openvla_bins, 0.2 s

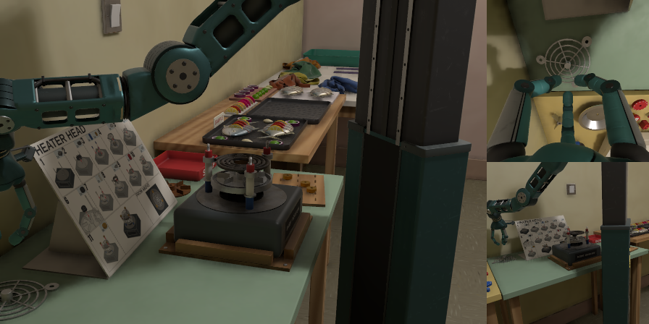R -402 125 922, -1 95 30, 68 22 -70, 25, tips 0 -21 152, 18 11 152, -18 10 152. Base. Camera 517, 1 -95 -30

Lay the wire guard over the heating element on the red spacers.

128 142 132 128 128 128 43 128 128 128 128 128 128 128 128 128 128 128 128
